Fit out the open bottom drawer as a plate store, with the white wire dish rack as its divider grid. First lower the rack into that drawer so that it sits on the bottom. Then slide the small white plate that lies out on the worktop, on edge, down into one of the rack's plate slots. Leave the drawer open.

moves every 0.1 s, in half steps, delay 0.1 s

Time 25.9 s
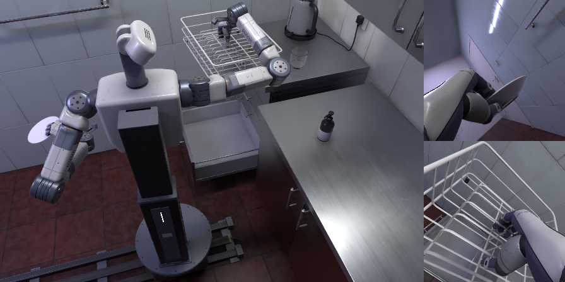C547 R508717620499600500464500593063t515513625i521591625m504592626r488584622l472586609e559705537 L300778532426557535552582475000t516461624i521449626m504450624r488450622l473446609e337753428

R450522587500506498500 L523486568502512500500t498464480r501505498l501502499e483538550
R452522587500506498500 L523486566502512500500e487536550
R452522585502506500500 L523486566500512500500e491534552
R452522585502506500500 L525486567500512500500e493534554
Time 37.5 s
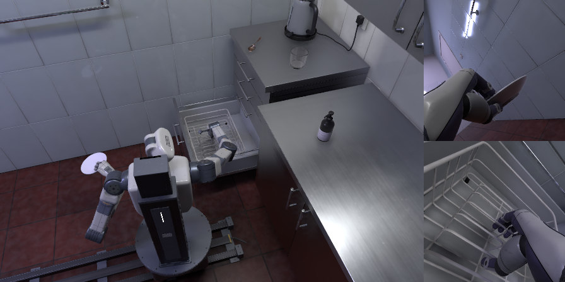C547 R485943669505600500475502597063t515513624i521591625m504591626r488584622l472586609e511871570 L314899570434557549546582466000t515462624i521450625m505450624r487450622l474447609e333900458

Rt501512499i500493501m500496500
Rt500499500i500501500m500501500r500501500l500501500
R500508496t500497500i500503500m500503500r500504500l500503500
Rt500496500i500505500m500505500r500506500
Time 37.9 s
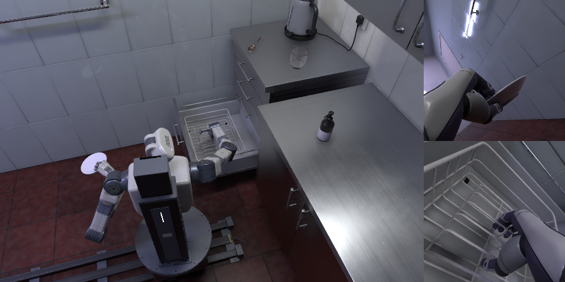C547 R485944669505600500475501597066t515511624i521592625m504593625r488585622l472587609e511871570 L314899570434557549546582466000t515462624i521450625m505450624r487450622l474447609e333900458

Rt500485499i500507500m500510500r500508500l501504499
Rt500488499i500508500m500508500r500505500l500505498
Rt500493500i500507500m500501500
Rt500499500i500495501m500496500l500503499
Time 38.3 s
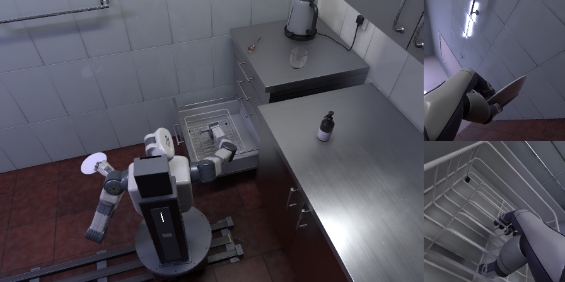C547 R485945668505600500475502597084t515502624i521602625m504601626r488593622l472592608e511871570 L314899570434557549546582466000t515462624i521450625m505450624r487450622l474447609e333900458

Ri500494500
Ri500501500m500496500
Rm500496500
Rm500496500
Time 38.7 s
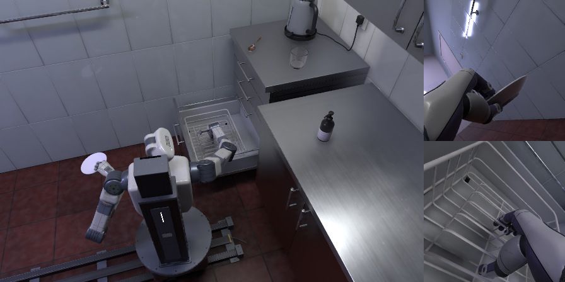C547 R485945668505600500475502597082t515501624i521602625m504596626r488593622l472594607e511871570 L314899570434557549546582466000t515462624i521450625m505450624r487450622l474447609e333900458

Rt501514500i499490502m500498500r500501500l500501500
Rt502531498i499481503m500495500
Rt503543493i499474503m500491499
Rt502533495i500482502m500494500
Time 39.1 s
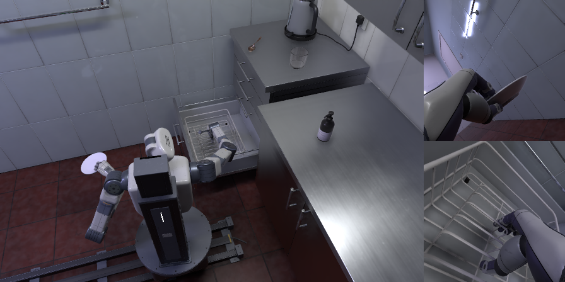C547 R485944668505600499475502597070t515508625i521597627m504589625r488593622l473594608e511871570 L314899570434557549546582466000t515462624i521450625m505450624r487450622l474447609e333900458

Rt501525497i500488501m500499500
R502500500t501516499i500495500m500504500
R502482500t501511500i500498500m500505500
R502462500t501507500i500500499m500505500 Lt501464481r501507496l501501500
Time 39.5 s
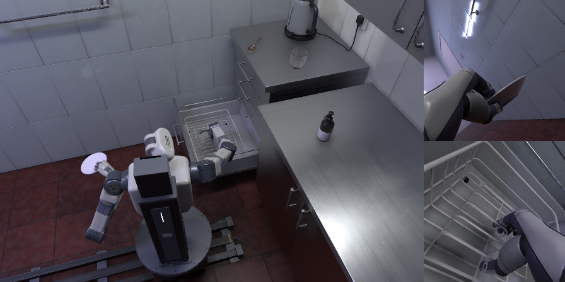C547 R485944668506600499475503597071t515507625i521596627m504590625r488593622l473594608e511871570 L314899570434557549546582466000t515462624i521450625m505450624r487450622l474447609e333900458

R500442502t500504500i500502499m500504500
R498432502t500507500i500502499
R498430502t500510500i500499500m500499500
R502422500t500510500i500496499m500495500r500499500l500501500e532466501 Lr502506498
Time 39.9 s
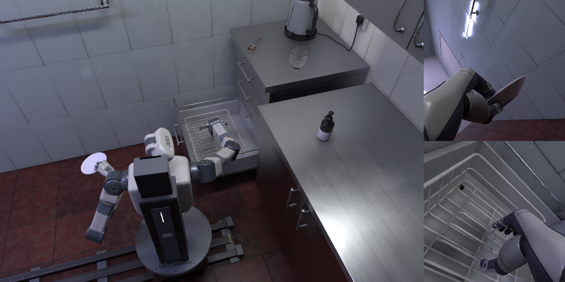C547 R485933668505600500475502597067t515511625i521593628m504594625r488593622l473594608e516868569 L314899570434557549546582466000t515462624i521450625m505450624r486450622l474447609e333900458

R502410498t500489500i500503498m500498500
R502402496t500485499
R502400496i500503498
R502398498i500499499
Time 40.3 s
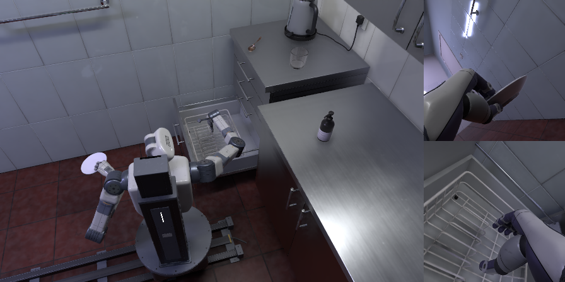C547 R486913668505600500475501597073t515505625i521594626m504592625r488593622l473594607e523861569 L314899570434557549546582466000t515462624i521450625m505450624r486450622l474447609e333900458

R492400496506500502500
R480404496512500506500
R464432495520496510500e522488490
R452460495528494511500e522504484
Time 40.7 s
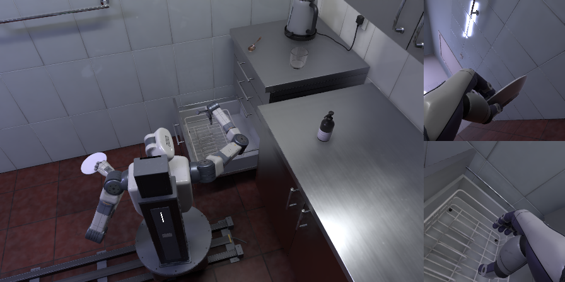C547 R482891667502600509474492596075t515501624i521592625m504592625r488593622l473594607e529854569 L314899570434557549546582466000t515462624i521450625m505450624r486450622l474447609e333900458

R444488493532494513500e516524480
R444502495532496513500e508532482
R442508495532496513500
R442510495532494513500
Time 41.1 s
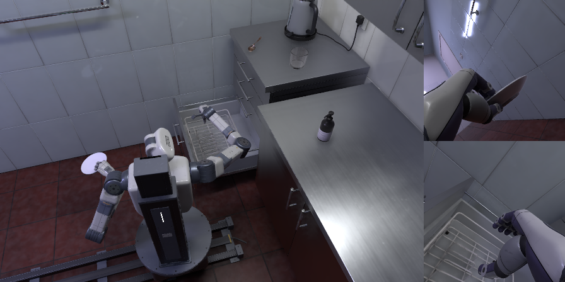C547 R471889667494595530473470591075t515501624i521592625m504592625r488593622l473594607e531858565 L314899570434557549546582466000t515462624i521450625m505450624r486450622l474447609e333900458

R442510495532494513500
R442510497532494513500 Lr502507496l499501499
R444510497532494513500
R450510497530494511500
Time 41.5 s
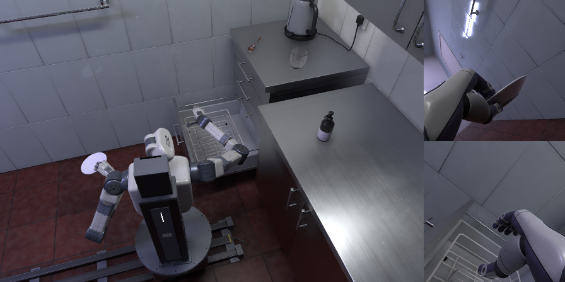C547 R458891667483584551473446580075t515501624i521592625m504592625r488593622l473594607e528868562 L314899570434557549546582466000t515462624i521450625m505450624r487451622l473447609e333900458

R460508497522496510500
R472506499516498506500
R486504500
R496502500504500502500
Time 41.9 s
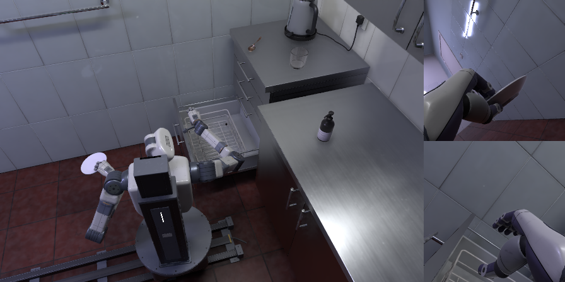C547 R450892667477575562474434570075t515501624i521592625m504592625r488593622l473594607e522880558 L314899570434557549546582466000t515462624i521450625m505450624r487451622l473447608e333900458

hold
R502500500500500500500
Lr502507496l501501500
hold
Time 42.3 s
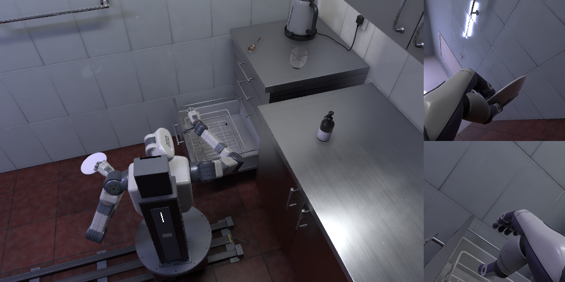C547 R450892667477574563475433570075t515501624i521592625m504592625r488593622l473594607e521881557 L314899570434557549546582466000t515462624i521450625m505450624r487451622l473447608e333900458

hold
hold
hold
R502502502
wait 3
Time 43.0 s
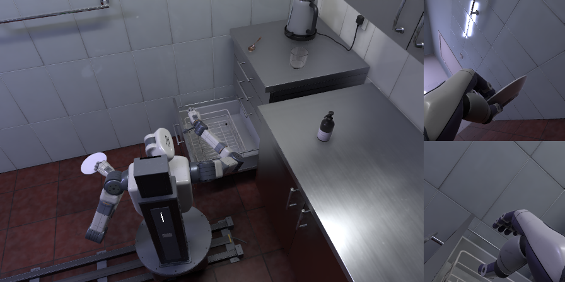C547 R450892668477574563475433570075t515501624i521592625m504592625r488593622l473594607e521881557 L314899570434557549546582466000t515462624i521450625m505450624r487451622l474447609e333900458

B500500496
B500500485
B500500470
B500501456
B500501444
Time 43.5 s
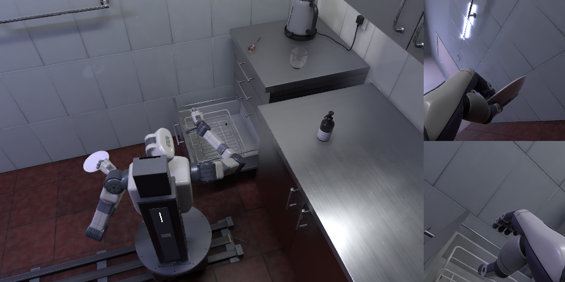C547 R462892666481574564479433571075t515501624i521592625m504592625r488593622l473594607e527881550 L320899577437557553544582463000t515462624i521450625m505450624r487451622l474447609e332900465

B500501434
B500501430
B499501429
B499501432
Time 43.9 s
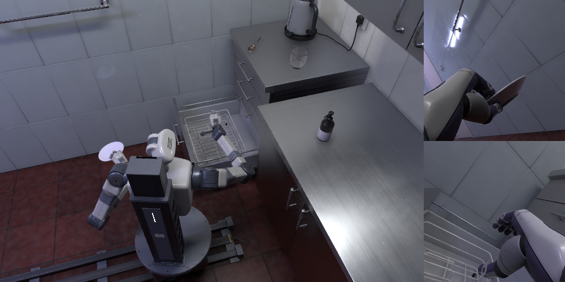C547 R493892658492574567491433574075t515501624i521592625m504592625r488593622l473594607e536881534 L338899594447557563537582456000t515462624i521450625m505450624r487451622l474447609e331900480

B500501439
B500501449
B500501461
B500500477
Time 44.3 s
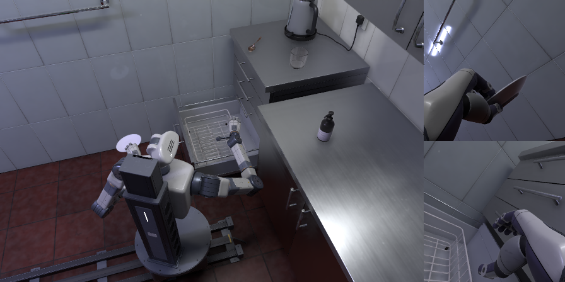C547 R525892642505574567505433574075t515501624i521592625m504592625r488593622l473594607e545881512 L361899609460557572528582450000t515462624i521450625m505450624r487451622l474447609e333900498

hold
hold
hold
hold
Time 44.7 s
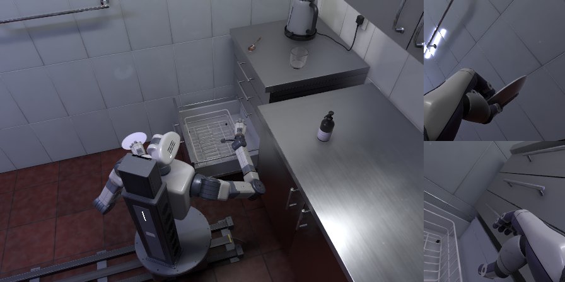C547 R532892638507574567508433574075t515501624i521592625m504592625r488593622l473594607e546881508 L366899611463557573526582449000t515462624i521450625m505450624r487451622l474447609e334900502

hold
L516484512494504496500
L533468527488506492500
L549452541480508486500
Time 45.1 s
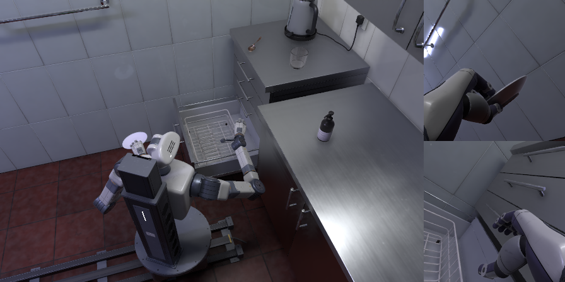C547 R531892638507574567508433574075t515501624i521592625m504592625r488593622l473594607e546881508 L368897613465560572527580446000t515462624i521450625m505450624r487451622l474447609e334900503

L557446549476510484500e542524597
L563438553474514485500e548516617
L565438555474514483500e561508625
L567438555474514483500e573500629
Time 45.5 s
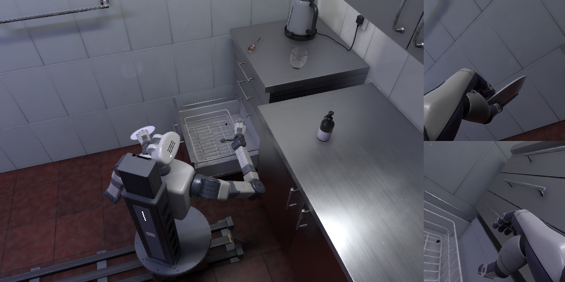C547 R531892638507574567508433574075t515501624i521592625m504592625r488593622l473594607e546881508 L381886623478576562530565430000t515462624i521450625m505450624r487451622l474447609e343905522

L567438555474514483500e579486630
L567438555474514483500e583472624
L567438555474514483500r501506497e584460616
L569444551474514483500e584452604
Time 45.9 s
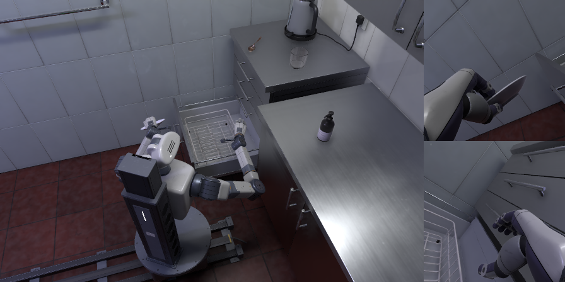C547 R531892638507574567508433574075t515501624i521592625m504592625r488593622l473594607e546881508 L396874634494589546529546416000t515462624i521450625m505450624r487451622l474447609e360903549

L571452545474514483500e580448588
L573462537474512483500e577448570
L577472532474512481500e561446563
L581484524474514481500e535446553
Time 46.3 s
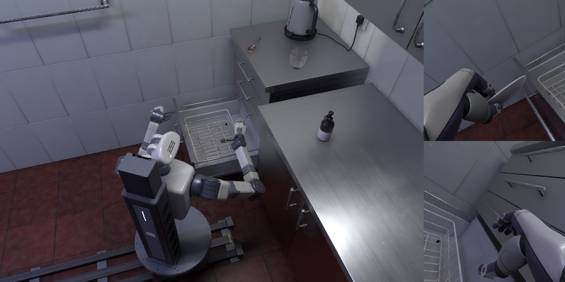C547 R531892638507574567508433574075t515501624i521592625m504592625r488593622l473594607e546881508 L413865642510596526525523406000t515462624i521450625m505450624r487450622l474448609e378892569

L580492518474514483500e519446548
L584500510474514483500e511450540
L586510504472512481500e505456534
L588520496472512481500e506464524
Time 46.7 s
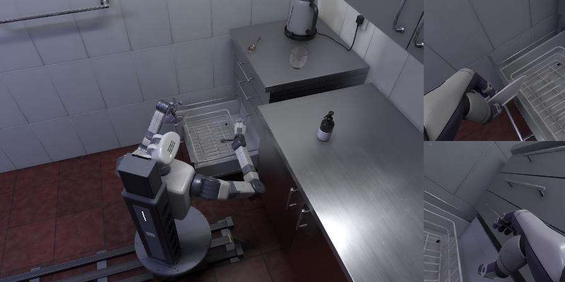C547 R531892638507574567508433574075t515501624i521592625m504592625r488593622l473594607e546881508 L431864644523597504516500401000t515462624i521450625m505450624r487450622l474448609e384881579

L590528492474512483500e514474516
L592532490474514483500e514476514
L592534490474514481500e510474516
L592532490472512481500e510470518
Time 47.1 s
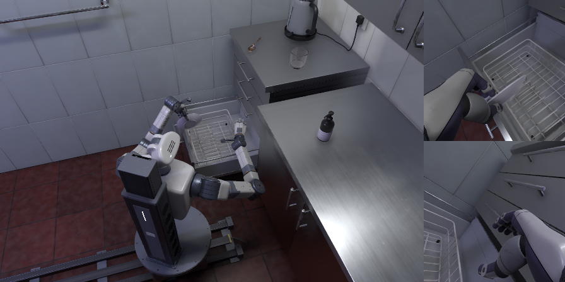C547 R532892638507574567508433574075t515501624i521592625m504592625r488593622l473594607e546881508 L454871641536591478503476403000t515462624i521450625m505450624r487450622l474448608e387872585

L592534490472512481500e514468518
L590534490474512481500e516466516
L584530490476512482500e524470510
L568524493480508486500
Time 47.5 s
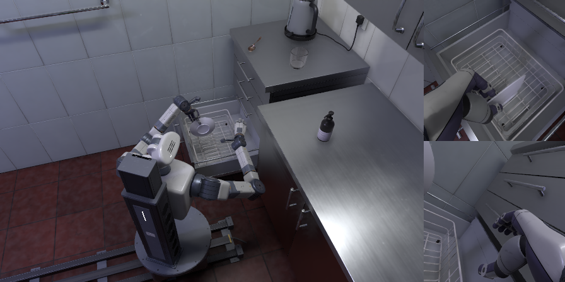C547 R531892638507574567508433574075t515501624i521592625m504592625r488593622l473594607e546881508 L471876638543581459492458409000t515462624i521450625m505450624r487450622l474448608e390866587

L548518493486506490500
L524510498
L506504500500500496500
hold
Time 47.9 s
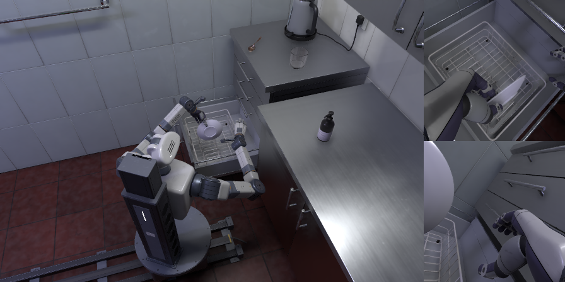C547 R531892638507574567508433574075t515501624i521592625m504592625r488593622l473594607e546881508 L480879637546574451486451414000t515462624i521450625m505450624r487450622l474448608e397864587

hold
L500498500500500500500
hold
L502512498500498500500
L504534492498494502500
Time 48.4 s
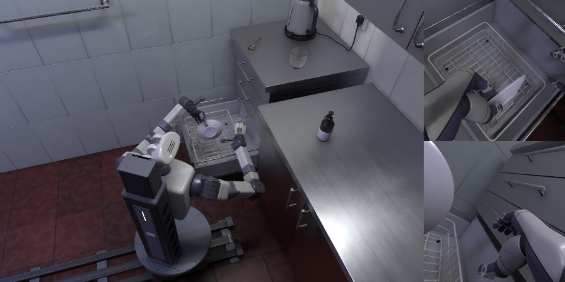C547 R531892638507574567508433574075t515501624i521592625m504592625r488593622l473594607e546881508 L479879637546574451486451414000t515462624i521450625m505450624r487450622l474448608e396864587

L506552486498490502500
L506562484498488502500
L504562486498490502500
L504558490
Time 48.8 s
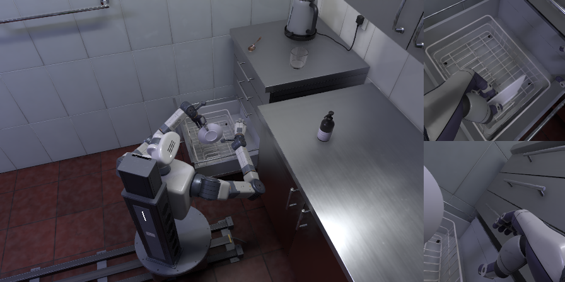C547 R531892638507574567508433574075t515501624i521592625m504592625r488593622l473594607e546881508 L481891634548574453493450414000t515462624i521450625m505450624r487450622l474448608e395872583

L502554492
L500554494500498500500
L500552498
L500548502
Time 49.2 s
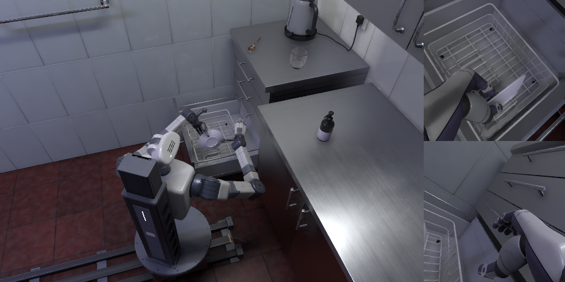C547 R532892638507574567508433574075t515501624i521592625m504592625r488593622l473594607e546881508 L481901632549574454495450414000t515462624i521450625m505450624r487450622l474448608e395876581

L500542502
L498540502
L500536500500500500500
L500534498
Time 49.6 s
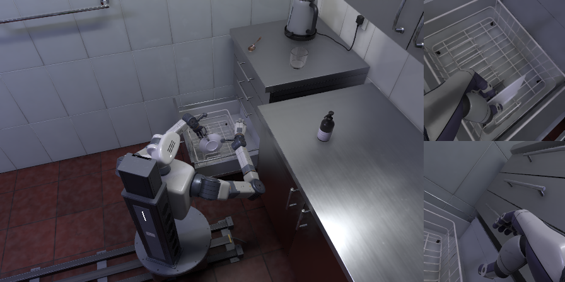C547 R532892638507574567508433574075t515501624i521592625m504592625r488593622l473594607e546881508 L481911633549574454495450414000t515462624i521450625m505450624r487450622l474448608e395879579

L500534496l499500500
L500532498
L500532498
L500530496
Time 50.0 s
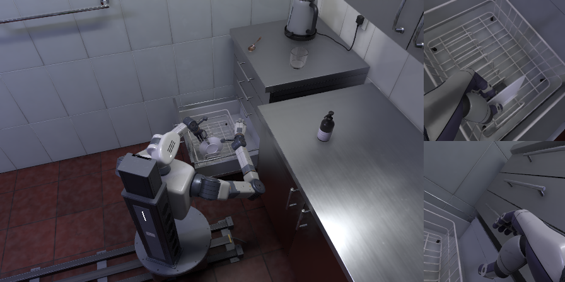C547 R531892638507574567508433574075t515501624i521592625m504592625r488593622l473594607e546881508 L481919632549574454495449414000t515462624i521450625m505450624r487450622l473448608e395881577

L502524496
hold
hold
L500498500
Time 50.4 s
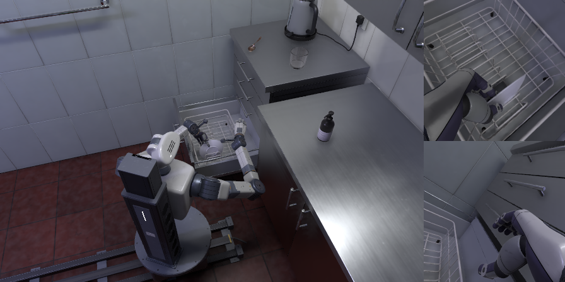C547 R531892638507574567508433574075t515501624i521592625m504592625r488593622l473594607e546881508 L481924632549574454495449414000t515462624i521450625m505450624r487450622l473448608e395883576

hold
hold
hold
L500498502
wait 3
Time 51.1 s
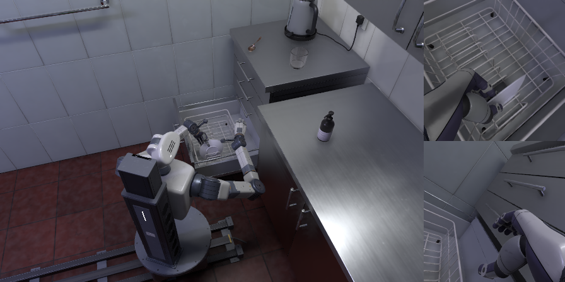C547 R531892638507574567508433574075t515501624i521592625m504592625r488593622l473594607e546881508 L481924632549574454495450414000t515462624i521450625m505450624r487450622l473448608e395883576

L500500500t500481493i499515493m500501500r501503499
Lt500499500i500501500m500501500r500501500
Lt500502500i501498500m500498500r500498500l500498500
Lt501504500i503496500m500495500r500495500l500495500
Lt500509499i501487500m500488500r500484500l499488500
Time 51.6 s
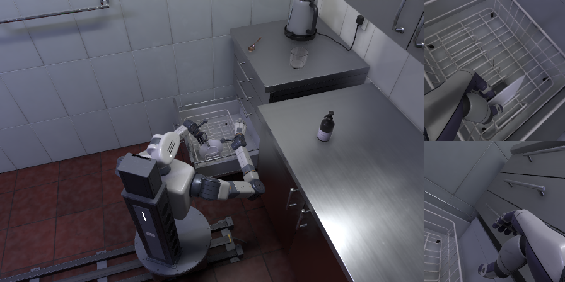C547 R531892638507574567508433574075t515501624i521592625m504592625r488593622l473594607e546881508 L481923632549574454495450414000t515464625i520448626m505449624r487450622l473448608e395883576

Lt500522499i501470500m500477501r499475500l499476501
Lt500530500i500470500m500473502r500466500l499473502
Lt500523500i500475499m499473501l498474500
Ll501485498
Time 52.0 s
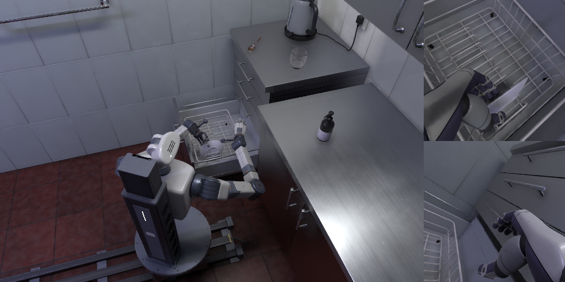C547 R531892638507574567508433574075t515501624i521592625m504592625r488593622l473594607e546881508 L481924632549574454495450414043t515483624i521423626m505428625r486425622l472425610e395883576

Lt500504500i500495500r501495499l501493498
Ll501497499
hold
hold
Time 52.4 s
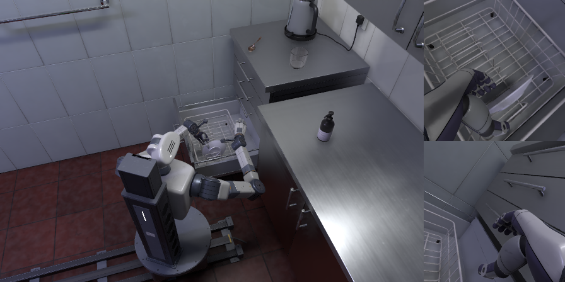C547 R531892638507574567508433574075t515501624i521592625m504592625r488593622l473594607e546881508 L481924632549574454495450414070t515496624i521411625m504411625r487410621l472408608e395883576

hold
hold
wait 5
L496492504
L486478512e488486514
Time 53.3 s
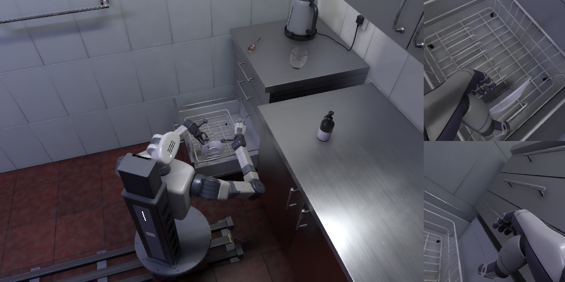C547 R531892638507574567508433574075t515501624i521592625m504592625r488593622l473594607e546881508 L481924632549574454495450414070t515496624i521411625m504411625r488410621l472408608e395883576

L478466520
L474464523
L476462518
L478456514
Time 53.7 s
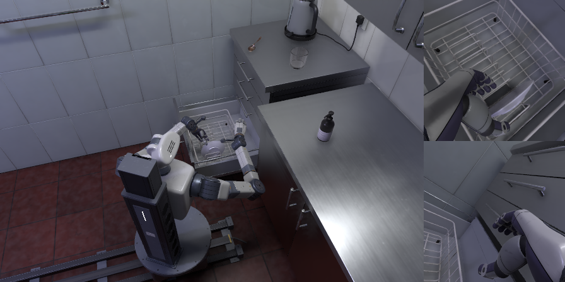C547 R531892638507574567508433574075t515501624i521592625m504592625r488593622l473594607e546881508 L478918635549574454495450414070t515496624i521411625m504411625r488410621l472408608e393880578

L480446504
L484432492
L488420482
L487414474
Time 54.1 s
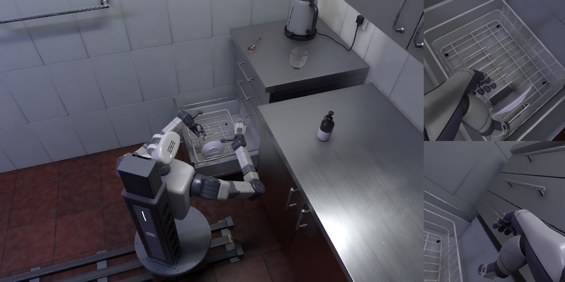C547 R531892638507574567508433574075t515501624i521592625m504592625r488593622l473594607e546881508 L473906636549574454495450414070t515496624i521411625m504411625r488410621l472408608e389877581

L491426474
L494442480
L496464486
hold
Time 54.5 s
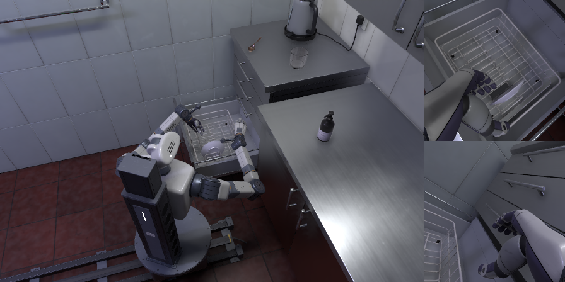C547 R531892638507574567508433574075t515501624i521592625m504592625r488593622l473594607e546881508 L471890631549574454495450414070t515496624i521411625m504411625r488410621l472408608e387875583

hold
hold
hold
hold
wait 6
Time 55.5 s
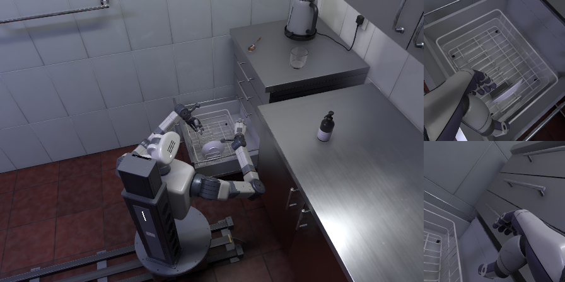C547 R531892638507574567508433574075t515501624i521592625m504592625r488593622l473594607e546881508 L471888631549574454495450414070t515496624i521411625m504411625r488410621l472408608e387874583

hold
L500498500
hold
hold
hold
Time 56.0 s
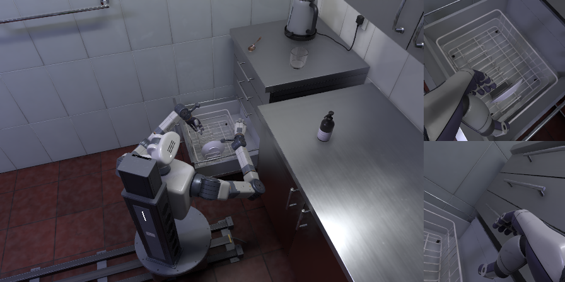C547 R531892638507574567508433574075t515501624i521592625m504592625r488593622l473594607e546881508 L471888631549574454495450414070t515496624i521411625m504411625r488410621l472408608e387874583

done
